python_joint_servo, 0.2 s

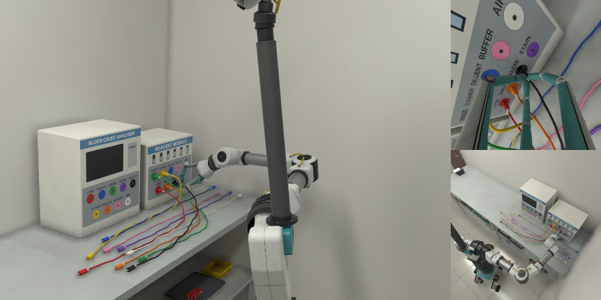R joints 73 112 -71 83 -71 31 -10, 522 -795 984, 76 -30 -58, -53 24 -81, 5, tips 0 -4 197, 8 7 199, -9 7 199. Torso joints 222. Base. Camera -3 1280 1660, 15 -96 -23, -98 -17 6
arm.servo_j([1.269, 1.955, -1.235, 1.457, -1.231, 0.544, -0.175])
arm.gripper.move(0.005)
arm.move_thumb(0.000, -0.004, 0.197)
arm.move_index(0.008, 0.007, 0.199)
arm.move_middle(-0.009, 0.007, 0.199)
torso.move(0.222)
base.move(0.000, 0.000, 0.000)

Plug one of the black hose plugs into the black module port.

arm.servo_j([1.259, 1.915, -1.212, 1.415, -1.241, 0.547, -0.176])
arm.gripper.move(0.000)
arm.move_thumb(0.000, 0.001, 0.195)
arm.move_index(-0.005, -0.003, 0.194)
arm.move_middle(0.005, -0.003, 0.193)
